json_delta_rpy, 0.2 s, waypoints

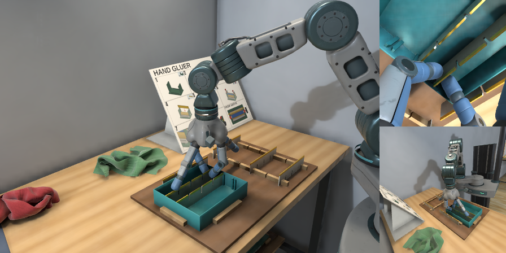R 528 -16 49, -2 -4 -100, 98 -19 -2, 5, tips 0 -13 156, 124 0 138, 0 11 156, -124 0 138. Camera 156 649 497, 50 -77 -38, -84 -54 -2

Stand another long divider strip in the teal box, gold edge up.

{"arm": {"position": {"x": 0.0, "y": -0.1, "z": 0.1}, "rotation": {"roll": -0.1, "pitch": 0.0, "yaw": 0.0}, "grip": 0.10, "thumb": {"thumb_x": 0.0, "thumb_y": -6.0, "thumb_z": 1.0}, "index": {"index_x": 0.1, "index_y": 0.0, "index_z": 0.3}, "middle": {"middle_x": 0.0, "middle_y": 5.0, "middle_z": 1.0}, "ring": {"ring_x": -0.5, "ring_y": 0.0, "ring_z": 0.0}}}
